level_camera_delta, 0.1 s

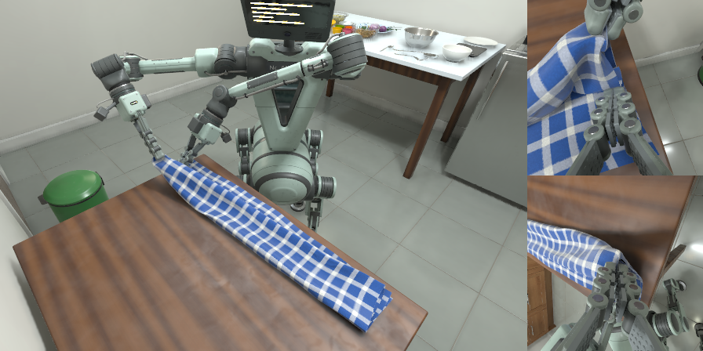R -282 484 681, 44 82 -37, -54 57 62, 2. L -235 556 709, -54 74 -40, -65 -6 76, 0. Camera 1339, 1 63 77, 100 -2 0

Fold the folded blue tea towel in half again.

R498495498500500500498 L500504500500500499500
